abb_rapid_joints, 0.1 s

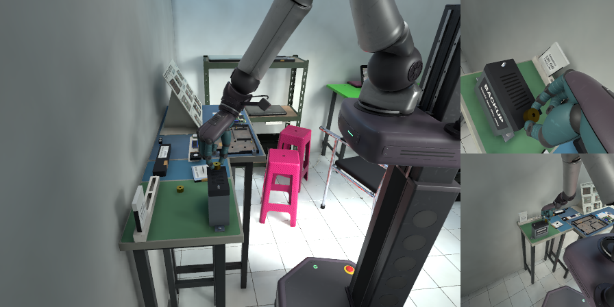R joints -34 47 -40 117 -75 -49 51, 494 94 131, 0 0 -100, 69 72 0, 7, tips 16 31 124, 16 62 125, 6 44 74, -10 41 65, -22 39 59. Torso joints 784. Base. Camera 390 733 502, 9 -88 -47, -99 -11 1
MoveAbsJ [-33.7,46.6,-40.3,116.7,-75.4,-49.4,51.4], vmax, fine, tool0;
g_MoveTo 7.2;
Set_thumb [15.5,30.7,124.1];
Set_index [16.3,62.1,125.5];
Set_middle [5.8,43.6,73.6];
Set_ring [-9.8,40.5,65.1];
Set_little [-21.5,39.3,59.0];
Set_torso [784.4];
Set_base [0.0,0.0,0.0];

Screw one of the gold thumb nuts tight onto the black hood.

MoveAbsJ [-34.2,46.3,-40.3,117.3,-74.1,-48.3,52.1], vmax, fine, tool0;
g_MoveTo 0.0;
Set_thumb [19.5,67.0,106.6];
Set_index [22.8,26.5,105.7];
Set_middle [6.8,43.6,71.1];
Set_ring [-9.8,40.5,62.7];
Set_little [-21.0,39.3,56.4];
Set_base [0.0,-0.1,0.0];
